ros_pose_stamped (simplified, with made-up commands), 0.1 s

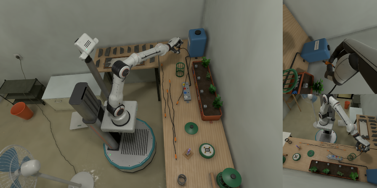R 583 606 315, 66 17 -73, 11 94 31, 0, tips 25 53 154, 26 79 156, 9 64 89, -14 61 79, -31 59 72. Base. Camera 503 -638 1402, -18 55 -81, 98 10 -14
pose: {position: {x: 0.5830, y: 0.6060, z: 0.3146}, orientation: {x: 0.105, y: 0.925, z: 0.130, w: 0.341}}
gripper: {position: 0.0000}
thumb: {thumb_x: 0.0246, thumb_y: 0.0535, thumb_z: 0.1538}
index: {index_x: 0.0261, index_y: 0.0787, index_z: 0.1559}
middle: {middle_x: 0.0091, middle_y: 0.0640, middle_z: 0.0891}
ring: {ring_x: -0.0141, ring_y: 0.0609, ring_z: 0.0793}
little: {little_x: -0.0310, little_y: 0.0593, little_z: 0.0724}
base: {forward: 0.0000, left: 0.0000, turn_left: 0.000}

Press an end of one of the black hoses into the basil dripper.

pose: {position: {x: 0.6068, y: 0.5967, z: 0.3062}, orientation: {x: 0.056, y: 0.900, z: 0.112, w: 0.418}}
gripper: {position: 0.0006}
thumb: {thumb_x: 0.0284, thumb_y: 0.0767, thumb_z: 0.1407}
index: {index_x: 0.0313, index_y: 0.0568, index_z: 0.1421}
middle: {middle_x: 0.0092, middle_y: 0.0640, middle_z: 0.0890}
ring: {ring_x: -0.0143, ring_y: 0.0612, ring_z: 0.0786}
little: {little_x: -0.0302, little_y: 0.0589, little_z: 0.0730}
